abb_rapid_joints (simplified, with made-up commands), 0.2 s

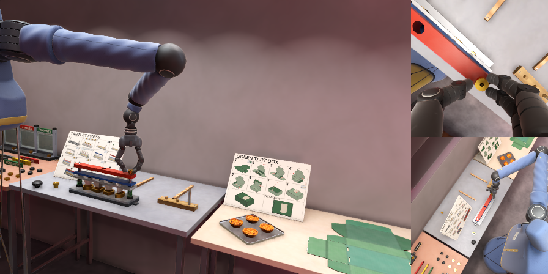R joints 78 85 -106 128 -68 -18 -170, 431 -518 981, 0 0 -100, 49 -87 0, 25, tips 0 -24 176, 15 23 178, -15 23 178. Torso joints 924. Base. Camera -900 -1172 1419, 96 20 -17, 22 -97 7
MoveAbsJ [78.4,85.1,-106.2,127.6,-68.1,-17.6,-169.7], v10, fine, tool0;
g_MoveTo 24.8;
Set_thumb [0.0,-24.0,176.2];
Set_index [15.2,23.2,177.8];
Set_middle [-15.2,23.5,177.7];
Set_torso [924.5];
Set_base [0.0,0.0,0.0];

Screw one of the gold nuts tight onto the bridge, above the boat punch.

MoveAbsJ [78.2,85.2,-105.9,127.6,-68.2,-17.5,-165.3], v10, fine, tool0;
g_MoveTo 20.0;
Set_thumb [0.0,-20.0,176.2];
Set_index [15.2,24.2,177.8];
Set_middle [-15.2,19.5,177.7];
